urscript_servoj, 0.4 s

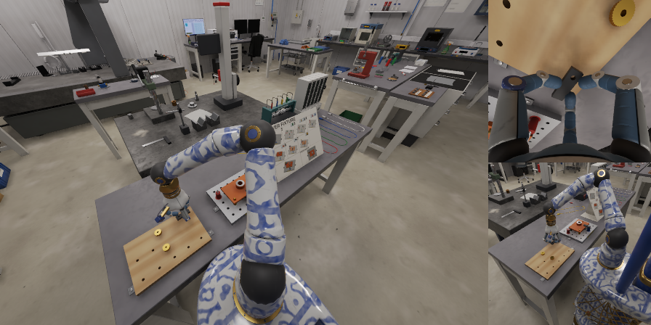R joints 44 46 75 117 -52 61 52, 448 84 52, 0 1 -100, 100 8 0, 25, tips 0 -22 132, 20 12 131, -14 10 132. Torso joints 526. Base. Camera 6 100 685, 57 -45 -68, -62 -79 0
servoj([0.7703, 0.8096, 1.3032, 2.0426, -0.9129, 1.0592, 0.9024])
rq_move(210)
set_thumb([0.000, -0.022, 0.132])
set_index([0.020, 0.012, 0.131])
set_middle([-0.014, 0.010, 0.132])
set_torso([0.526])
set_base([0.000, 0.000, 0.0000])

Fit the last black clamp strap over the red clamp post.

servoj([1.0366, 0.7878, 1.3958, 2.0343, -0.8687, 1.1274, 0.6844])
rq_move(239)
set_thumb([0.000, -0.015, 0.129])
set_index([0.017, 0.009, 0.130])
set_middle([-0.010, 0.003, 0.128])
set_base([0.000, 0.000, 0.0003])
